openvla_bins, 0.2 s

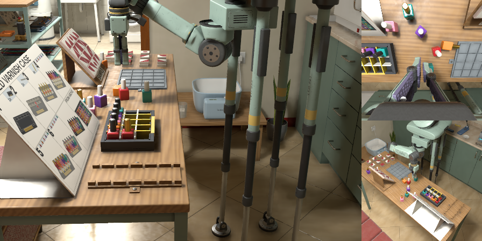R -194 -200 1456, 0 92 40, -4 -40 92, 4. Base. Camera 562, 1 -92 -40

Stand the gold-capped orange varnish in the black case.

128 127 132 123 138 133 94 128 128 128
